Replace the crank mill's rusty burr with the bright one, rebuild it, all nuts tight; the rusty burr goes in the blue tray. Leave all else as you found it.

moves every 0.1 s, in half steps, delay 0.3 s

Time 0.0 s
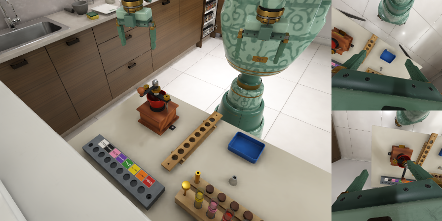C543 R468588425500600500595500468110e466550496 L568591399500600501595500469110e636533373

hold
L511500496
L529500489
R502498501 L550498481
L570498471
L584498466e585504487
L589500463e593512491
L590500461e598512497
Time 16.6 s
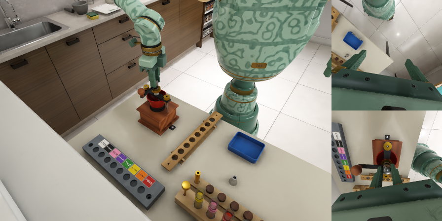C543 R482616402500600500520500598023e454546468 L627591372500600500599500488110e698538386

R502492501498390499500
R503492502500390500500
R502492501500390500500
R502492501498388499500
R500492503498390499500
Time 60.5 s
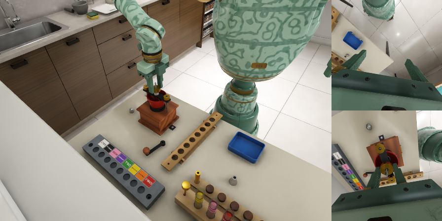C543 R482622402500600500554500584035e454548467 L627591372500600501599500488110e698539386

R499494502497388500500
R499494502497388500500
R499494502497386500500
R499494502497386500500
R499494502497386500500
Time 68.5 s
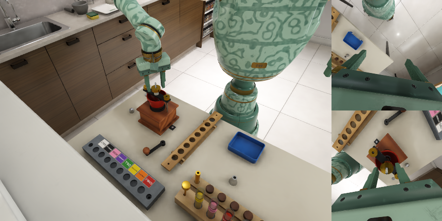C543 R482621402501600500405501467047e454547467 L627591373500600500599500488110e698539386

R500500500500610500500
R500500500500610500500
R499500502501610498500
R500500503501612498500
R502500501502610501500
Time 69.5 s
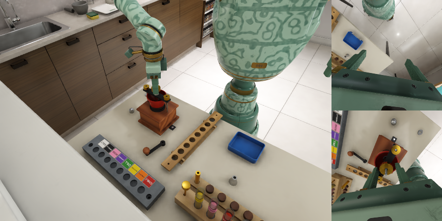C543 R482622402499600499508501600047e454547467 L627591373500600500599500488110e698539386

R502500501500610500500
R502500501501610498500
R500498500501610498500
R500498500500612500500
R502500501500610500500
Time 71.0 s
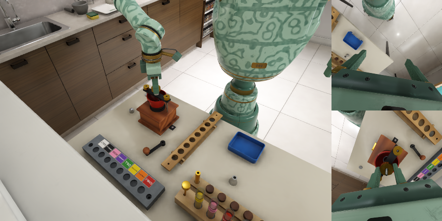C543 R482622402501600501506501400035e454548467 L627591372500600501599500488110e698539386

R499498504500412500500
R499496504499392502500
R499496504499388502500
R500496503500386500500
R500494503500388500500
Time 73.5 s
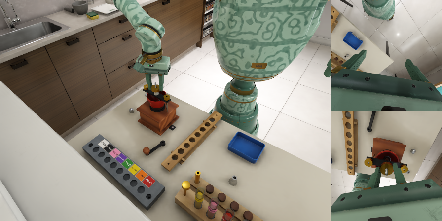C543 R482621402501600500400501504035e454547467 L627591373500600500599500488110e698538386

hold
hold
R500478503
R500456503
R503446502500502500500
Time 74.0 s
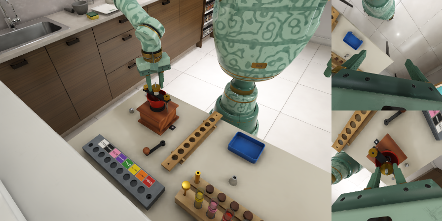C543 R482621402501600500406501466035e454547467 L627591372500600501599500488110e698539386

R509446502500510500500e500490507
R533460510500532500500e499504502
R559480515500556500500
R578512520501572498500
R587536521501582498500
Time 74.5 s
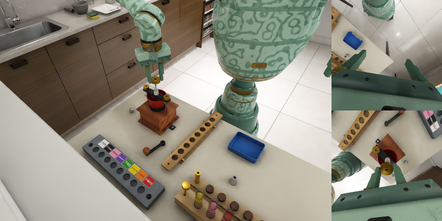C543 R484609403501600500404501472035e454543469 L627591373500600501599500488110e698539386

R581558519500586500500
R569572518500588500500
R556582515501588498500
R547590511501588498500
R535596507500586500500
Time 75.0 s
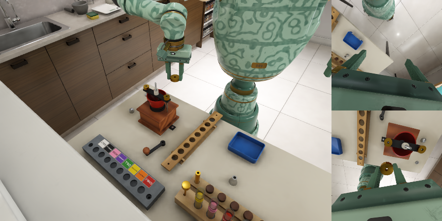C543 R505618408500600499409501542035e455560460 L627591373500600500599500488110e698539386

R525598507500588500500
R516596505500586500500
R510596503500580500500
R504584501500564500500
R500568500500544500500
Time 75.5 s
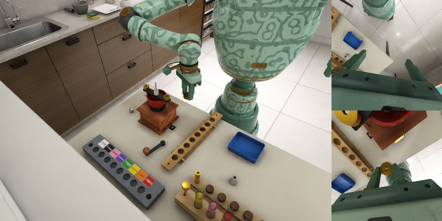C543 R515641410500600499461501592035e460576457 L627591372500600500599500488110e698539386

R499548502500524500500
R499532502
R500516500
hold
hold
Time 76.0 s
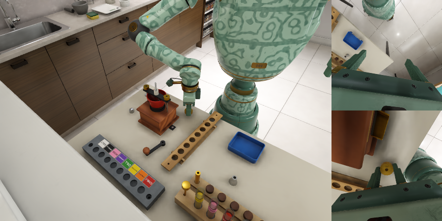C543 R517663410500600500512500599035e466588459 L627591373500600500599500488110e698539386

hold
R500504500
R500506500
hold
hold
R500506500499500502513
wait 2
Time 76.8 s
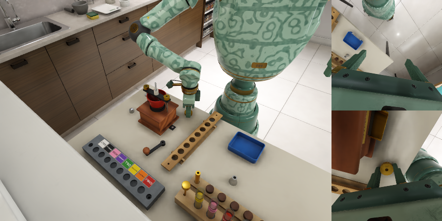C543 R517664410500600500512500599034e466588459 L627591373500600500599500488110e698539386

hold
R498492499
R500474500
R500446500500504500500
R500422500500510500500
R494408501500514500500
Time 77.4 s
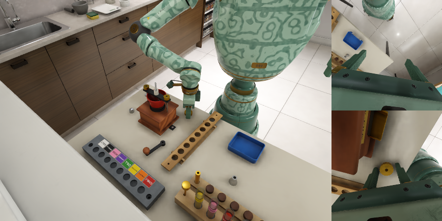C543 R516664410499600499512501599047e465587459 L627591373500600500599500488110e698539386

R488402499500516500500
R482400497500518500500
R478402496503520500500
R469406494503520500484
R459410491500518500500
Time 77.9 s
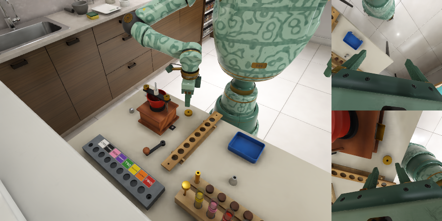C543 R515643410499600499522502598047e460578458 L627591373500600500599500488110e698539386

R446414489500518500500
R435422486502518501500
R427438484502518501500
R419456481500518500500
R422478480500518500500
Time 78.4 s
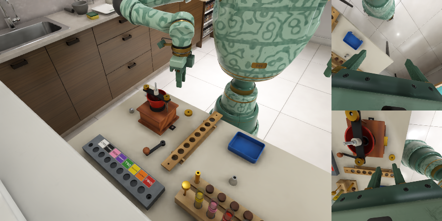C543 R503616407499600499540501591031e454555462 L627591373500600500599500488110e698539386

R432498483500514500500
R453522489500510500500
R479546494
R496558499499502502500
R500562500
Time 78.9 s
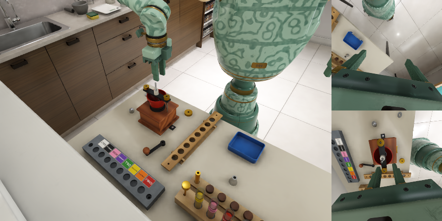C543 R485609403500600500553500585031e454544468 L627591373500600500599500488110e698539386

R502552501
R502536501
R502520501
R500510500
hold
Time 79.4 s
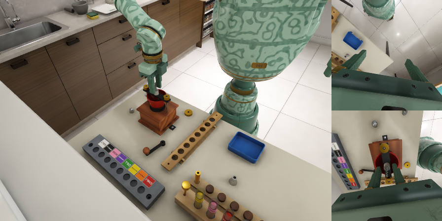C543 R482624402499600500555501583031e454549466 L627591373500600500599500488110e698539386

hold
R502498501500500500469
hold
hold
R499500502
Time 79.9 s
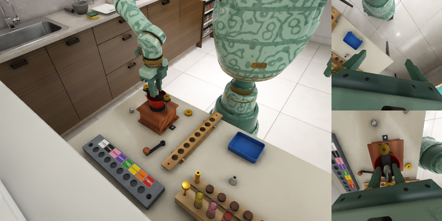C543 R482627402499600500555501583031e454550466 L627591373500600500599500488110e698539386

hold
hold
hold
R502478501
R502454501
R500428503
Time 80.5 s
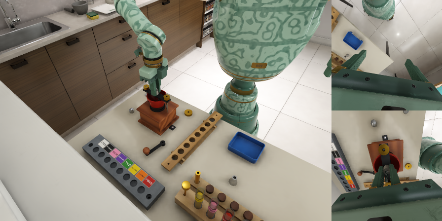C543 R482627402499600500555501583017e454550466 L627591373500600500599500488110e698539386

R500414503
R503416502
R503430500
R510448487500504500500
R525466471501510498500
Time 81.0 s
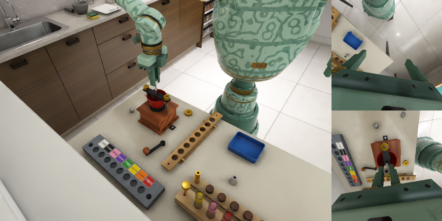C543 R482612402499600499555501583017e454544469 L627591373500600500599500488110e698539386

R542486449501516498500
R556498430500522500500
R567508420500524500500
R571514418500522500500
R568524421500522500500
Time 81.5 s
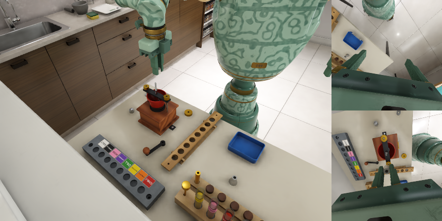C543 R489600394500600500563500578017e455559454 L627591373500600500599500488110e698539386

R565534422500524500500
R563544425498524499500
R560552428498524499500
R556562434498524499500
R552574439497524500500e564558456
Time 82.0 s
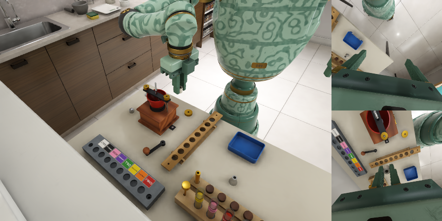C543 R506605374499600501576500565017e465570431 L627591373500600500599500488110e698538386

R543586447497524500500e565566472
R536594457498524499500e562564485
R524600468498524499500e554560499
R517606478497524500500
R509608489497520500500
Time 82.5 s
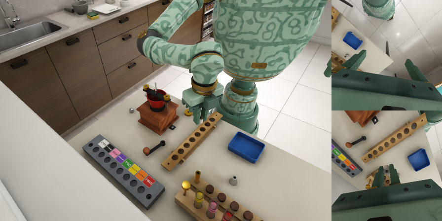C543 R521622356499600501589501547017e481583416 L627591372500600500599500488110e698539386

R502606497497516500500
R497592500
R496578502
R496558502
R496540502
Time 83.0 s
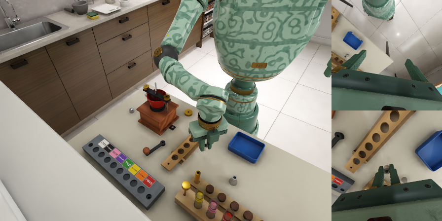C543 R526652351499600501596501528017e495598417 L627591373500600500599500488110e698538386

R498520503
hold
hold
R499502502500500500514
hold
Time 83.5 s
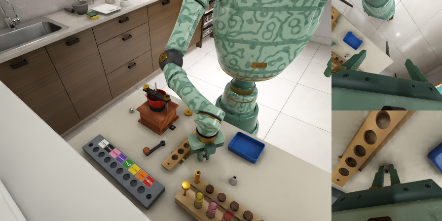C543 R526663351499600500596501528017e498601418 L627591373500600500599500488110e698538386

hold
hold
R499488502
R499468502
R499442502500512500500
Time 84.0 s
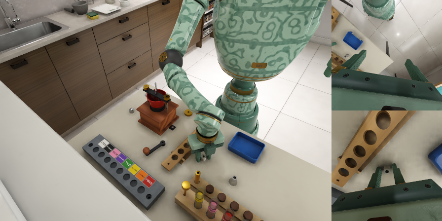C543 R526663351499600500596501528031e498601419 L627591373500600501599500488110e698538386

R496418505503530500500
R492404514503546500500
R483402525503556500500
R474408538503560500500
R463414548503562500500
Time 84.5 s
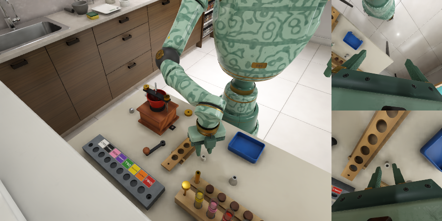C543 R525649352499600500599501514031e492596418 L627591373500600501599500488110e698538386

R456426560503562500504
R449436569503562500500
R444448576503562500500e431450560
R442460579503562500500
R441474580503560500500
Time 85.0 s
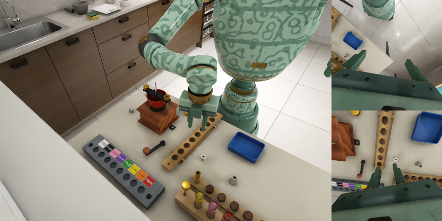C543 R517628362499600500593501463035e478585423 L627591372500600501599500488110e698539386

R439482582502560501500
R444492576502554501500
R453502565503546500500
R466508547503536500500
R478512529502524501500
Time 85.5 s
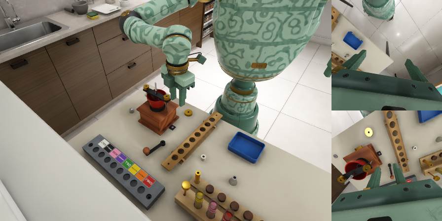C543 R500619384500600500554500416035e458568448 L627591373500600501599500488110e698539386

R488512516500514500500
R495506506500506500500
hold
hold
R500512500
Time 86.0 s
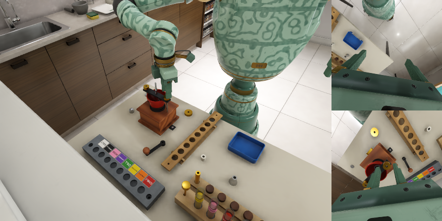C543 R493621394500600501532501405035e455562456 L627591373500600501599500488110e698539386

R500524500
R501522498
R500516500
R502508501
R500504500
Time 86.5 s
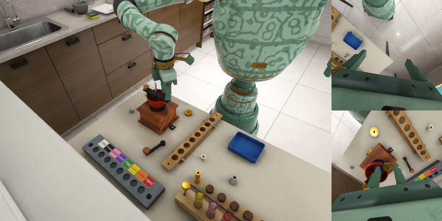C543 R493624394500600501531501405035e456563456 L627591373500600500599500488110e698539386

R500502500
hold
hold
R502498501500500500465
hold
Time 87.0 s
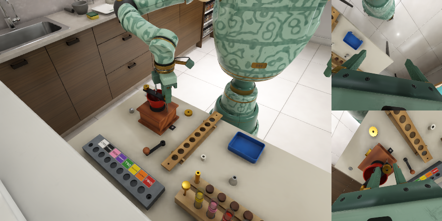C543 R493627394500600501531501405035e456564456 L627591373500600500599500488110e698539386

hold
hold
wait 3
R499498502500454500500
R499498502500406500500
R499496502500390500500
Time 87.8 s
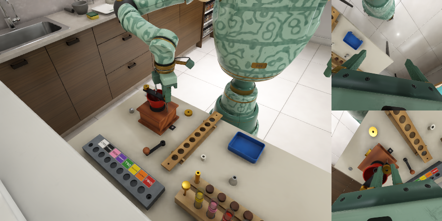C543 R493627393500600501531501405023e456564456 L627591372500600501599500488110e698539386

R499496502500390500500
R499494502500388500500e503512502
R499494502500388500500
R499494502500390500500
R499492502499390502500
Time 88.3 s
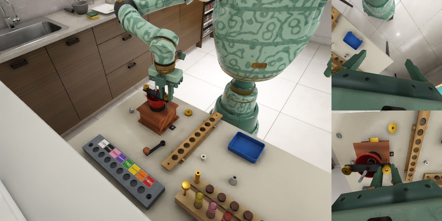C543 R493627393499600501596501472023e456566456 L627591372500600501599500488110e698538386

R499492502497388500500
R499492502498390499500
R499492502499390502500
R499492502499390502500
R499492502499390502500
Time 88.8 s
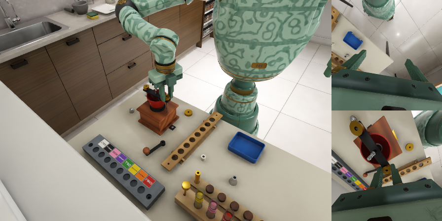C543 R493627393500600500572500569023e457567457 L627591372500600501599500488110e698538386

R497492500499390502500
R497492500499388502500
R498492499497390500500e502508504
R498492499497390500500
R500492500497388500500
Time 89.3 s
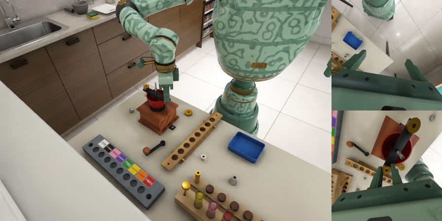C543 R493627394500600500487500599023e457568457 L627591372500600501599500488110e698538386

R500492500497388500500
R500492500497390500500
R500492500497390500500
R500492500498390499500e503512502
R500492500500390500500e506516499
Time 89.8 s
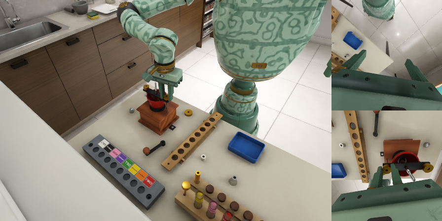C543 R493627394501600500404501529023e458570458 L627591372500600501599500488110e698539386

R500492500500398500500e504512501
R500492500498436499500e502504501
hold
hold
R500492500500500500500
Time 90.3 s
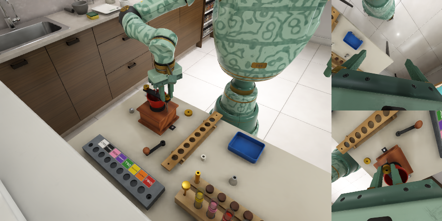C543 R493627394501600500418501443023e459574458 L627591373500600501599500488110e698538386

hold
hold
R500492500500500500512
hold
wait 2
R499502502500508500500
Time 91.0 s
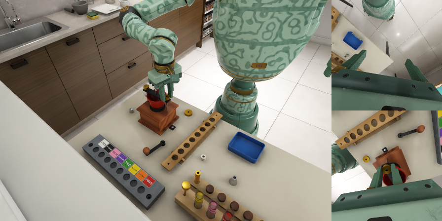C543 R493626393501600500419501442035e459574458 L627591373500600500599500488110e698538386

R499500502500546500500
R502500501500588500500
R502500501500606500500
R500500500500612500500
R500500500500610500500e498494499
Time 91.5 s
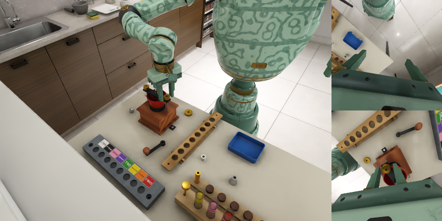C543 R493626393501600500407501463035e458572458 L627591373500600501599500488110e698539386

R500500500500610500500
R500500503501610498500
R500498503500610500500
R500500500500610500500
R500500500500612500500
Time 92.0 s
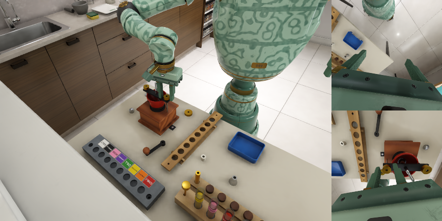C543 R493626393500600499421501562035e457569458 L627591373500600500599500488110e698539386

R500500500501610498500
R500500500501610498500
R499500502500612500500
R500500503502610501500
R502498501501610498500
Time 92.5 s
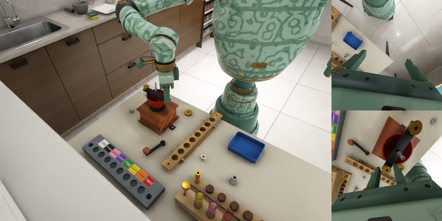C543 R493626393500600499514501599035e457567457 L627591373500600500599500488110e698539386

R500498500501610498500e501502498
R500500503500610500500
R502502501500612500500
R500500500500610500500
R502500501501610498500
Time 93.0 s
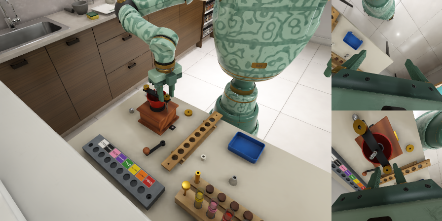C543 R493626393499600500588501548035e456566457 L627591373500600500599500488110e698538386

R502500501501612498500
R502500501500612500500
R500498500502610501500
R500498500500602500465
R500500500500564500500
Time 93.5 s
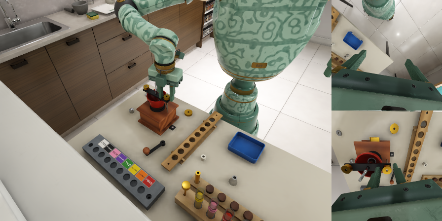C543 R493627394500600501579501439035e456565456 L627591373500600500599500488110e698538386

hold
hold
R500500503500492500500
R500500503500454500500
R500498503500412500500
